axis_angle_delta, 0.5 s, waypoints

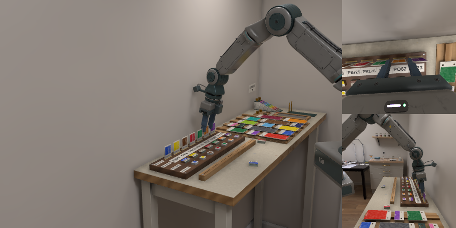R 487 -440 43, 17 -13 -98, -64 -77 -1, 47. Base. Camera 756 1027 491, -8 -96 -25, -100 9 -2

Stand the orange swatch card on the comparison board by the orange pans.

position: -0.7 1.7 4.9; rotation: -0.66 -0.75 -0.01 1.0
base: 0.0 0.0 0.0
